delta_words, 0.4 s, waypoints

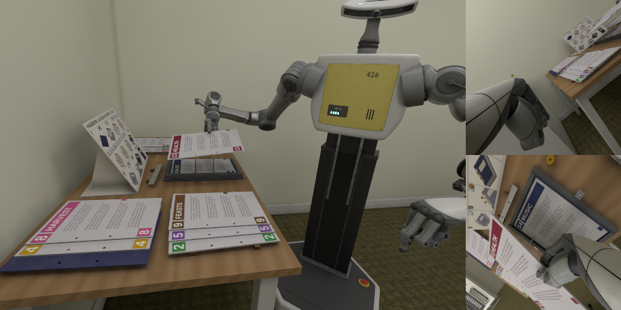R -93 237 1035, 14 10 -98, -8 99 9, 0, tips 18 48 133, 24 63 134, 9 61 134, -12 46 60. L 374 307 389, -37 93 -3, 93 37 7, 0, tips 22 -48 87, 19 -51 134, 6 -47 80, -11 -43 72. Base. Camera 1180, 2 31 95, 100 -6 0

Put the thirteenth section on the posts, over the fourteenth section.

R left 22 down 26 away 93 tipnear 6 ccw 2t499534481i498482492m498486492r500500500 L right 0 tipaway 0t500500500i500499501m500501501r500500500
